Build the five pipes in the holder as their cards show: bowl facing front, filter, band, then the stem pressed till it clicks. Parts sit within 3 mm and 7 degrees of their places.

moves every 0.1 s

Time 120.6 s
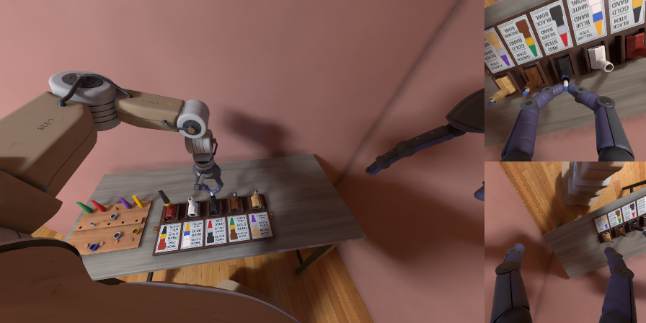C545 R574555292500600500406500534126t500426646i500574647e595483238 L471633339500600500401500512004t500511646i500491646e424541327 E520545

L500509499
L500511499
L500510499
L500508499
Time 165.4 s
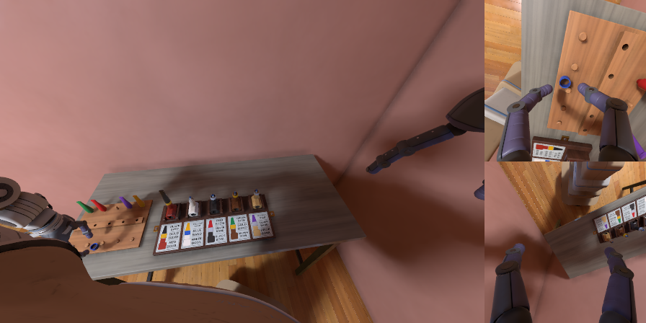C545 R575555292500600500406500534126t500426646i500574647e596483239 L366653298500600500461500592041t500529646i500472647e363550256 E520545

L501502499t500495500i500505500
L502506499
L501510499t500495500i500505500
L501512499t500495500i500505500
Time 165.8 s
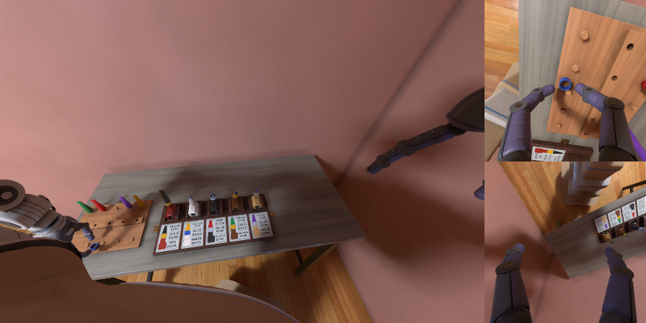C545 R575555292500600500406500534126t500426646i500574647e596483239 L367657298500600500461500592031t500524646i500476647e364551258 E520545

L501510499t500495500i500505500
L501506499t500495500i500505500
L500502499t500495500i500505500
Lt500495500i500505500
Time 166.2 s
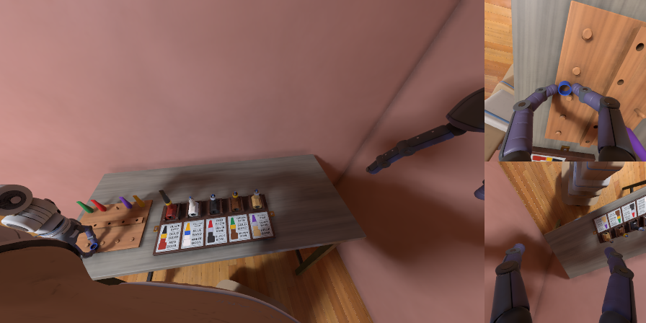C545 R575555292500600500406500534126t500426646i500574647e596483238 L367660298500600500461500592020t500518646i500481647e364551260 E520545

L501499498500501500500t500499499i500502499
L501499498t500496498i500507497
L501497499t500493497i500512496
L500493499t500491497i500513496
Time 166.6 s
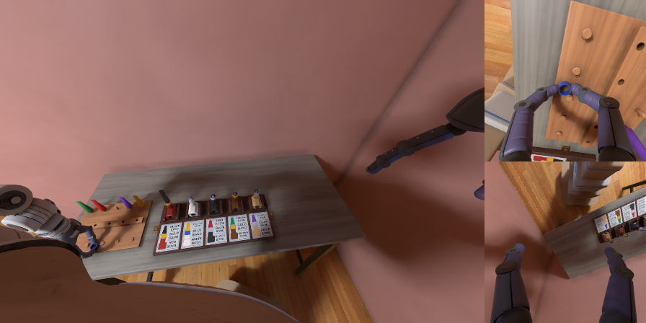C545 R575555292500600500406500534126t500426646i500574647e596483239 L367660298500600500462501592019t500517646i500482646e364551260 E520545

L500488499i500512496
L501486498t500491497
L507483499500501500500
L517479501t500493497i500510496
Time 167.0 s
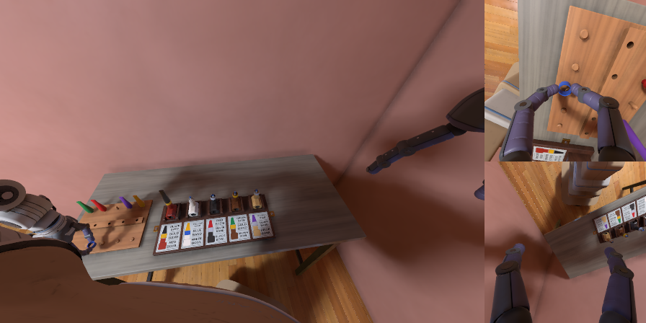C545 R575555292500600500406500534126t500426646i500574647e596483238 L367656298500600500462500592017t500517646i500483646e363550257 E520545

L530477502500502500500t500494498i500509497e500499499
L542478504500503500500t500493497i500510496e500500506
L549479507500504500500t500492497i500512496e501501518
L551479509500504500500e502495531
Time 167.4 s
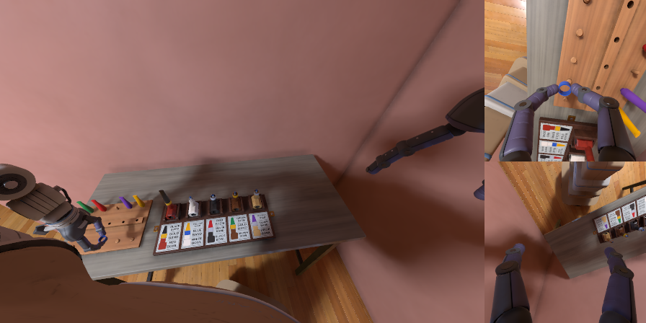C545 R575555292500600500406500534126t500426646i500574647e596483239 L381647300500600500465500594018t500517646i500483646e364549260 E520545

L550479512500504500500e505492541
L550480513499504499500
L549479515500503499500
L548479516500503500500
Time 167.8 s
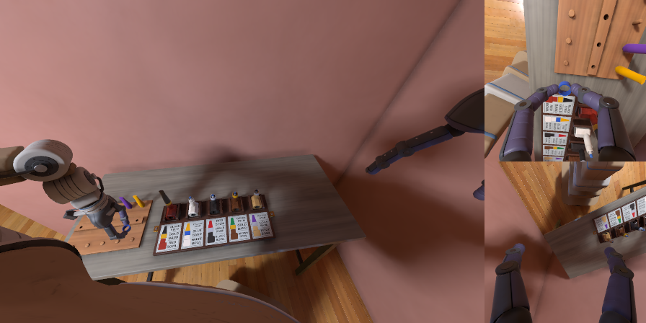C545 R575555292500600500406500534126t500426646i500574647e596483238 L405637307500600501472499596017t500516646i500483646e367547278 E520545

L547477518499504500500i500511496
L543474520499504499500t500494498i500510497
L541472521500503499500i500509497e528484541
L539470521500503499500t500497499i500505498e530475537
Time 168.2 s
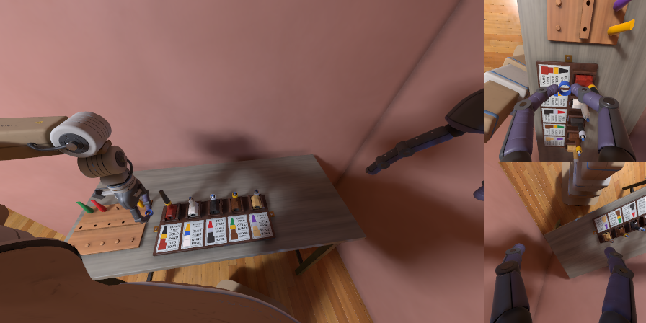C545 R575556292500600500406500534126t500426646i500574647e596483238 L424627316500600500477500597018t500517646i500483646e378542300 E520545

L537481523500504500500e534473535
L537500526500504500500e539484534
L536516528500503500500e540497532
L535525528500503500500t500496499i500506498
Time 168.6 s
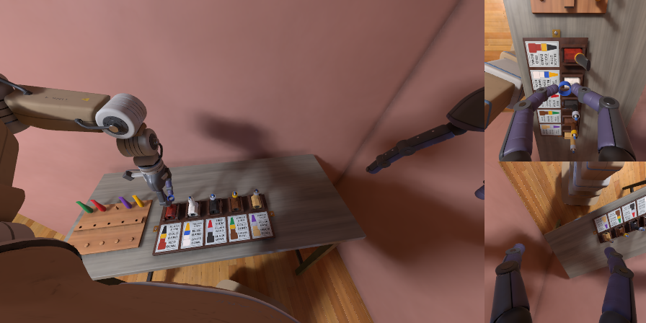C545 R575555292500600500406500534126t500426646i500574647e595483238 L438624326500600500482500598018t500517646i500482646e394534315 E520545

L528523523501503499500t500495499i500508498
L518516515501502499500t500494498i500509497
L509509507t500493498i500510497
L504503501501501499500t500492497i500511496
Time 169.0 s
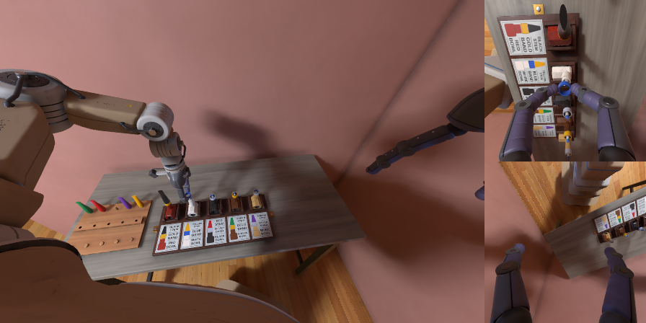C545 R574555291500600500406500534126t500426646i500574647e595483237 L449633336499600499485501599018t500517646i500482646e405538321 E520545

hold
L500499499t500494498i500509497
Lt500497499i500506499
L500502499
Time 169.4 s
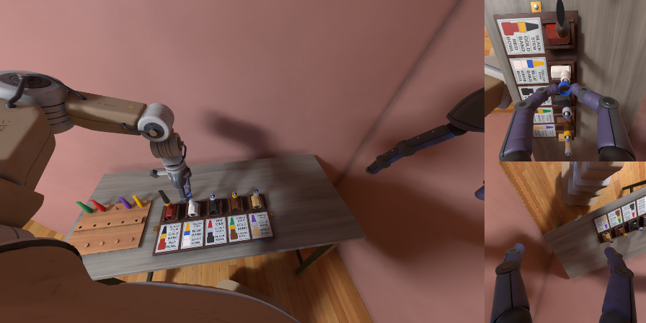C545 R574555292500600500406500534126t500426646i500574647e595483238 L449634336500600500486500599018t500516646i500482646e405538321 E520545

L499507499i500506498
L499509500
L499507500
L500506499
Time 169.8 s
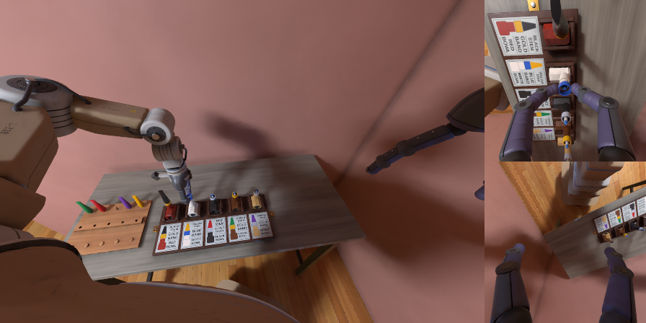C545 R574555292500600500406500534126t500426646i500574647e595483238 L449637336500600500486500599018t500517646i500482646e405540321 E520545

L500507498
L500507498
L501506498
L501504498
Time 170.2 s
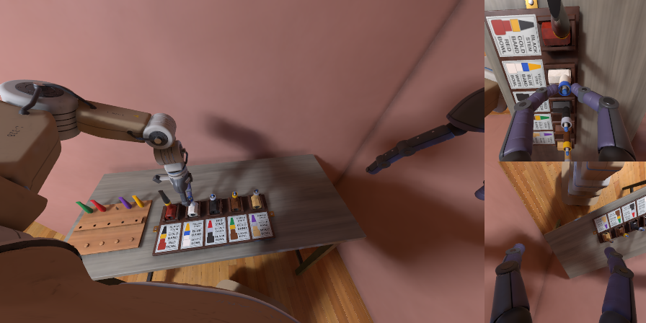C545 R574555292500600500406500534126t500426646i500574647e595483238 L449641336500600500486500599018t500517646i500482646e406543322 E520545

hold
hold
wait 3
L501498499
hold
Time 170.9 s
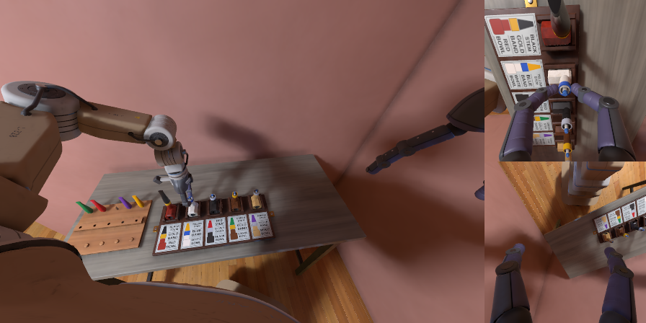C545 R574555292500600500406500534126t500426646i500574647e595483238 L449642336500600500486500599018t500517646i500482646e406543322 E520545

hold
hold
Lt500498499i500503499
L501498498500499500500t500501500i500501500
Lt500502500i500498500
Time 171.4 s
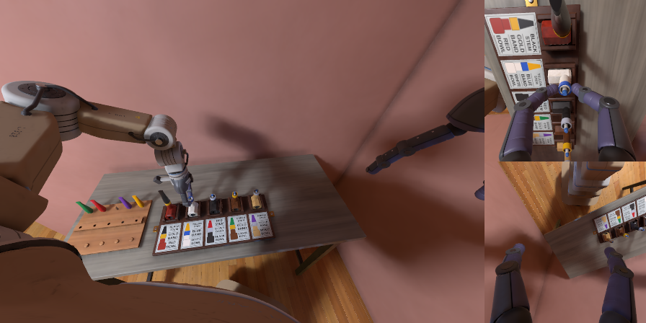C545 R574555292500600500406500534126t500426646i500574647e595483238 L449642336500600500485500599020t500518646i500482647e406543322 E520545

L500498499500499500500t500504500i500496500
L500498499t500510500i500490500
L500496499500499500500i500492500
L500489499t500505500
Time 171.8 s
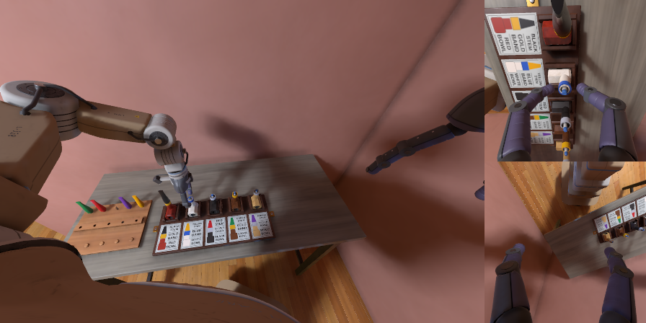C545 R574555292500600500406500534126t500426646i500574647e595483238 L449641336500600500484500599038t500528646i500474647e405543322 E520545

L497481500
L487472504
L477464509
L470460512e480480486
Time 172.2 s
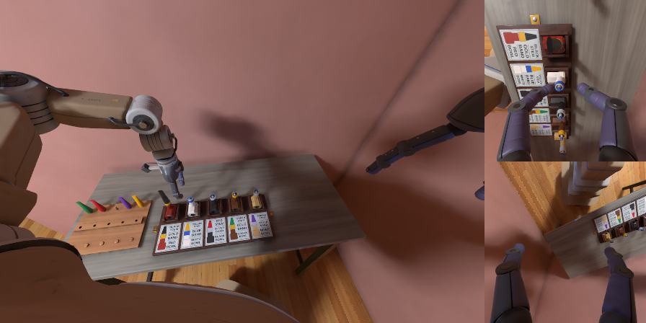C545 R574555292500600500406500534126t500426646i500574647e595483238 L443630339501600500484500599039t500528646i500472647e399537318 E520545

L466462512e481481485
L461473511500501501500
L455487509
L452503507
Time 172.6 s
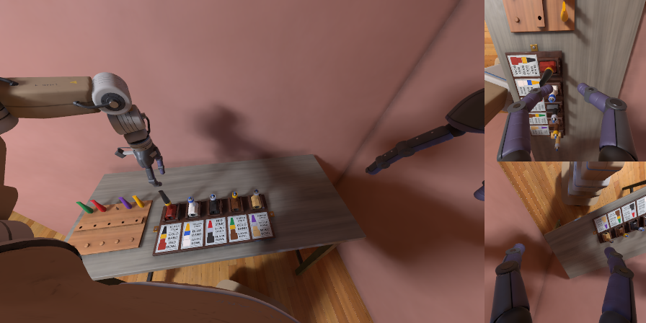C545 R574555292500600500406500534126t500426646i500574647e596483238 L426619344501600500485500599039t500528646i500472647e388533310 E520545

L453515504
L452519500
L452520496
L453519493501501501500
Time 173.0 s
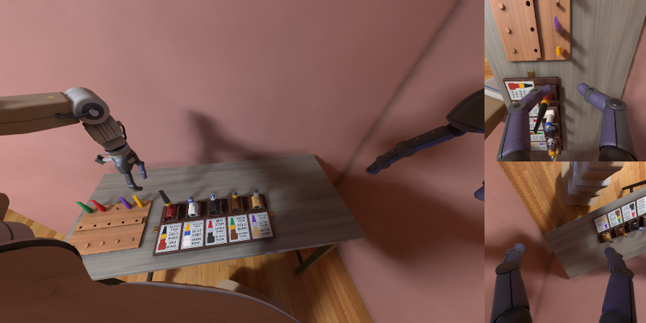C545 R575555292500600500406500534126t500426646i500574647e596483238 L405627345501600499485501599039t500528646i500472647e380539302 E520545

L453519489
L455518487
L458517485
L469512487
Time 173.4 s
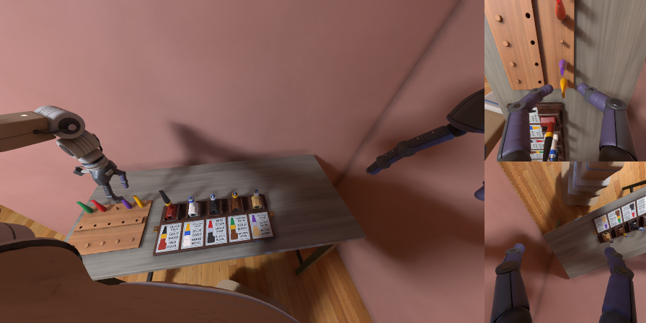C545 R575555292500600500406500534126t500426646i500574647e596483238 L383637339500600500486500599039t500528646i500472647e374544293 E520545

L481506491
L491502495
hold
hold
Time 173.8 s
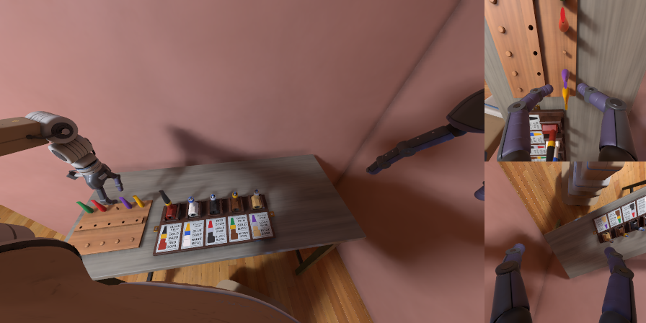C545 R575555292500600500406500534126t500426646i500574647e596483238 L379638338500600500486500599039t500528646i500472647e372545290 E520545

hold
L501504499t500494500i500505500
L501512499
L501517498t500494500i500505500
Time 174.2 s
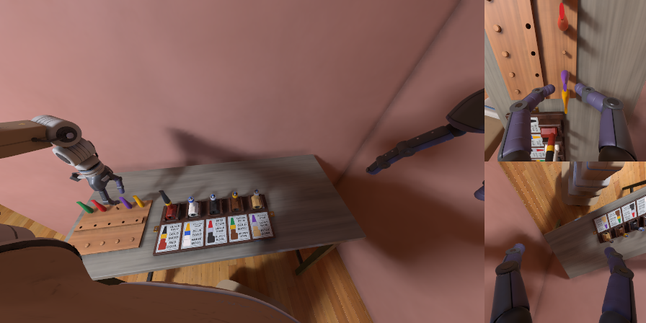C545 R575555292500600500406500534126t500426646i500574647e596483238 L379641338500600500486500599031t500523646i500476647e373545291 E520545

L501520498t500494500i500505500
L501520499t500494500i500505500e506508509
L501517498t500494500i500505500
L500512498t500494500i500505500
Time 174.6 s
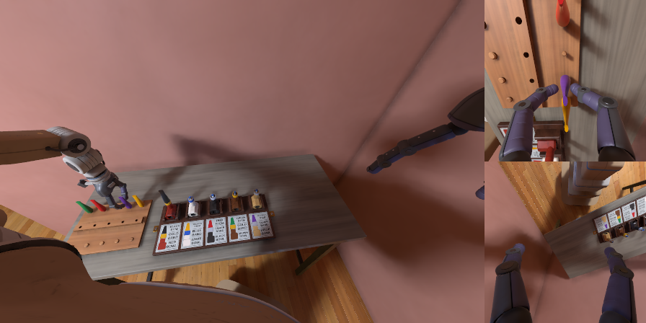C545 R575555292500600500406500534126t500426646i500574647e596483238 L379650338500600500486500599019t500516646i500481647e375547294 E520545

L500506499t500494500i500505500
L501502499t500494500i500505500
Lt500499499i500502499
L501499498500499500500t500495497i500508497
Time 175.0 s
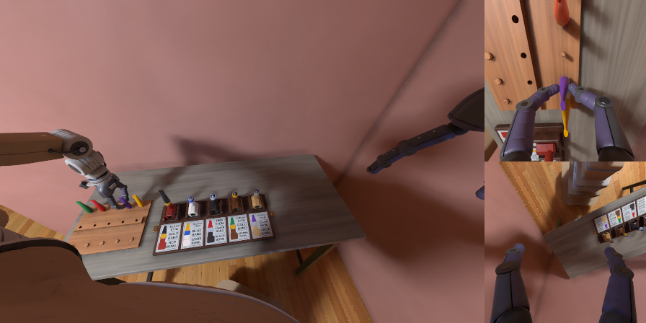C545 R575555292500600500406500534126t500426646i500574647e596483238 L379652338500600500485500599012t500513646i500484647e375548295 E520545

Lt500491495i500514494
L500493498t500489495i500516493
L501486498
L501480498
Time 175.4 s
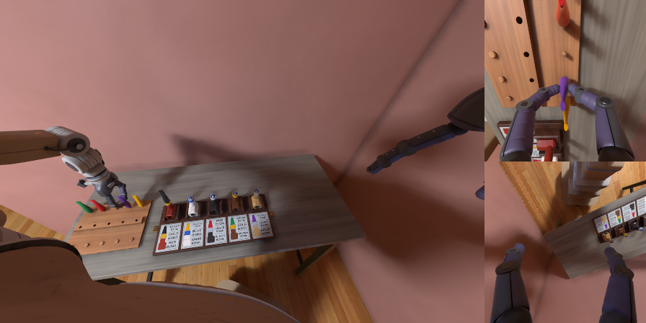C545 R575555292500600500406500534126t500426646i500574647e596483238 L379649338500600500485500599010t500512645i500485646e374547294 E520545

L502478497i500515494
L511477492
L520479486
L532482479
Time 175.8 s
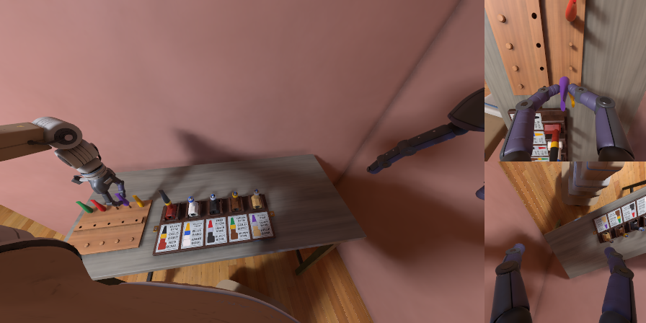C545 R575555292500600500406500534126t500426646i500574647e596483238 L385640334500600500485499599010t500512645i500485646e371546289 E520545

L541486474
L546488473
L547489474
L548490478
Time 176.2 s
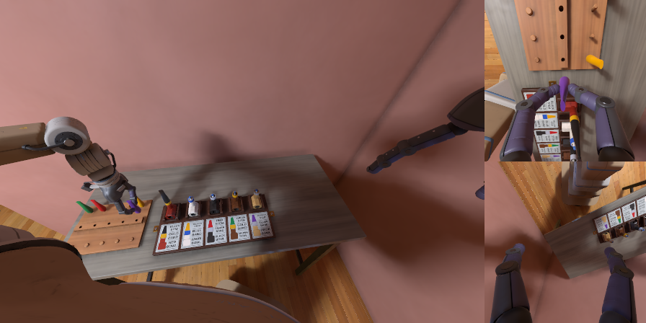C545 R575555292500600500406500534126t500426646i500574647e596483238 L405635323499600501485499599010t500512645i500485646e371546288 E520545

L550490480
L550489481e518492531
L551489481e525489535
L552491486e534490541
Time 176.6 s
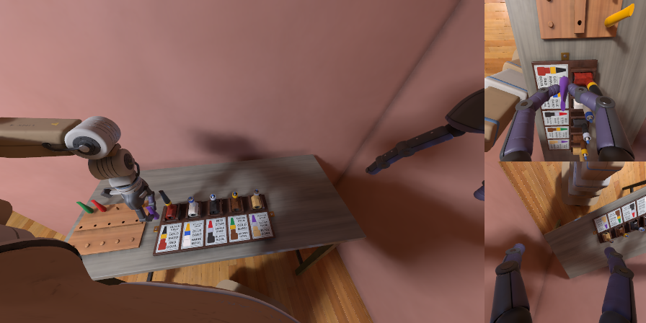C545 R575555292500600500406500534126t500426646i500574647e596483238 L427631316499600501485499599010t500512645i500485646e379543301 E520545

L553494491e545489544
L555495495e553486543
L555494498e556486537
L553495501e555492528
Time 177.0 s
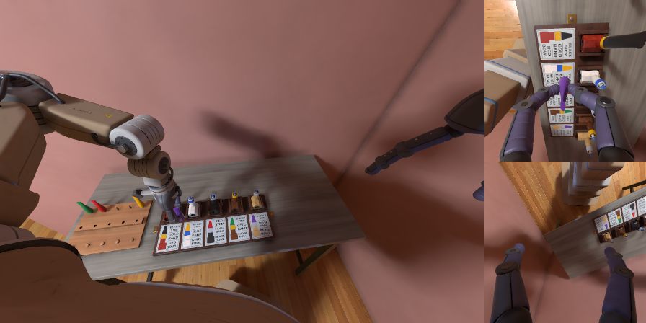C545 R575556292500600500406500534126t500426646i500574647e596483238 L447630315499600500485500599010t500512645i500485646e401537319 E520545

L552495504e554496521
L552495507500501499500e550496516
L552495510e550496511
L551495515
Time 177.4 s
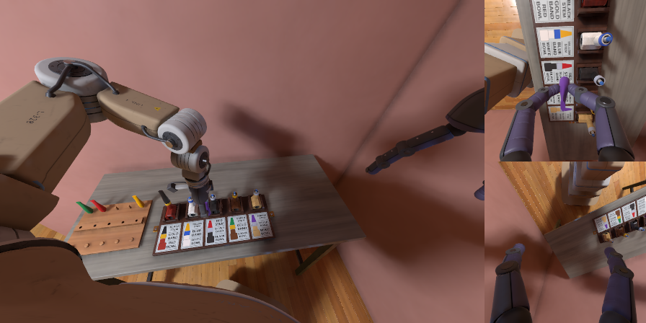C545 R574555292500600500406500534126t500426646i500574647e595483238 L470628319499600500486500599010t500512645i500485646e424535327 E520545

L549495518
L547495520
L546495523
L546495526
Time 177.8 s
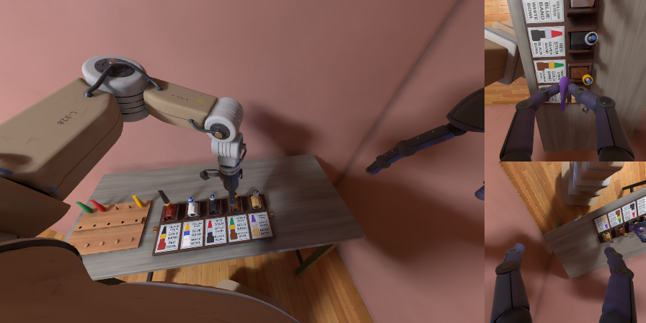C545 R574555292500600500406500534126t500426646i500574647e595483238 L491626328499600499486500599010t500512645i500485646e443534327 E520545

L544496527
L541496528
L538497528
L528499522
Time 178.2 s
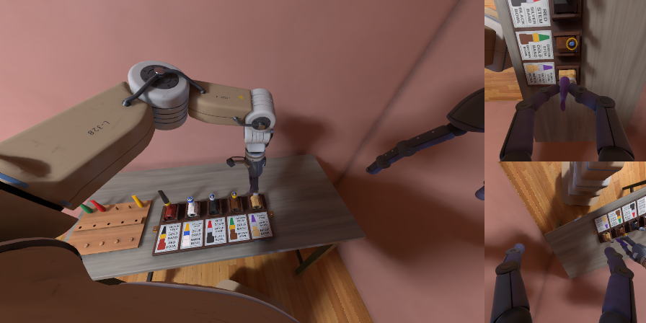C545 R574555291500600500406500534126t500426646i500574647e595483238 L510625341499600499486501599010t500512645i500485646e463536322 E520545

L517499515
L506499507
hold
hold
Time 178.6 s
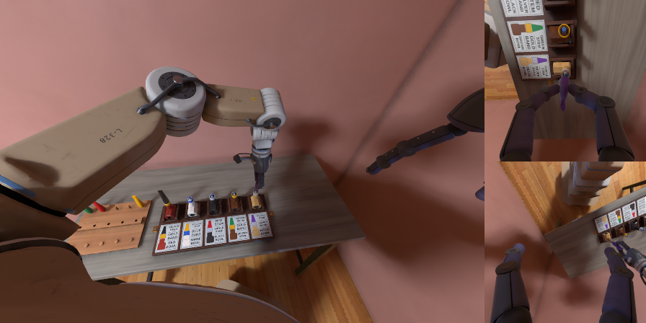C545 R574555291500600500406500534126t500426646i500574647e595483238 L515626345500600500486500599010t500512645i500485646e470537319 E520545

hold
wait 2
L498499499
L496499499
hold
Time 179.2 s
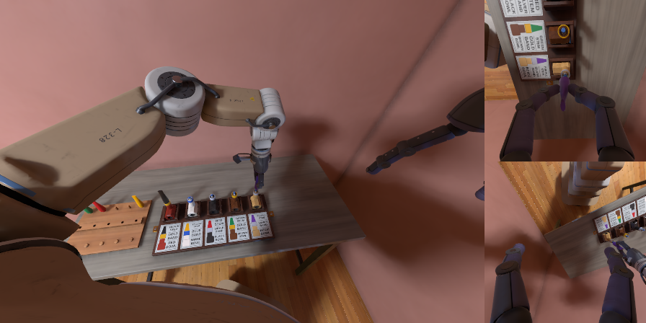C545 R574555291500600500406500534126t500426646i500574647e595483238 L514626345500600500486500599010t500512645i500485646e470537319 E520545

hold
hold
L498502499500496500500
L498504499500492500500
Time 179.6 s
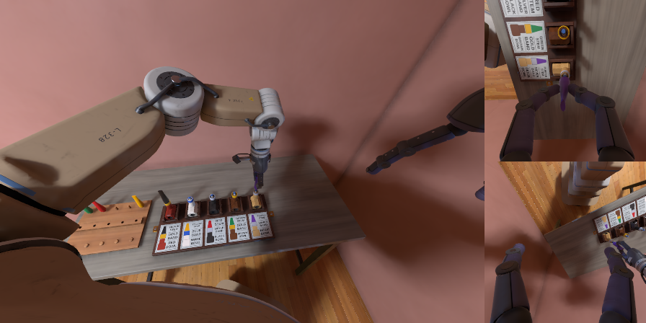C545 R574555291500600500406500534126t500426646i500574647e595483238 L514626345500600500483500599010t500512645i500485646e470538319 E520545

L498505499
L499506499500498500500
L499508499
L498510498
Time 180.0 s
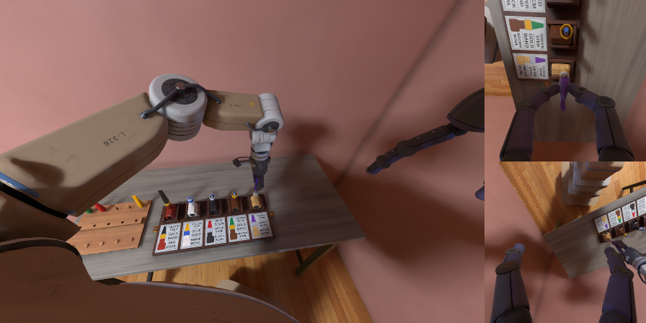C545 R574555291500600500406500534126t500426646i500574647e595483238 L514630345500600500478500598010t500512645i500485646e471540319 E520545

L498509498
L498507499
hold
hold
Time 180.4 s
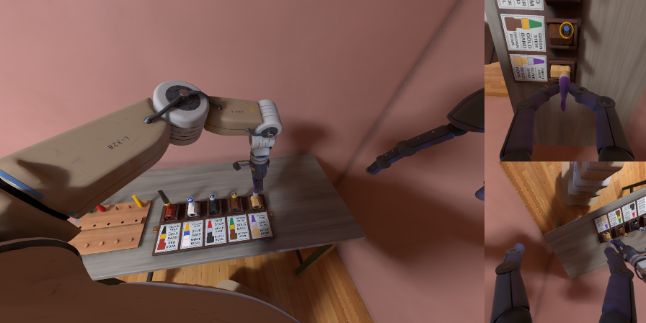C545 R574555291500600500406500534126t500426646i500574647e595483238 L514633345500600500478500598010t500512645i500485646e471543319 E520545

hold
Lt500492497i500512496
L498499499500499500500t500497499i500504499
Lt500501500i500499500
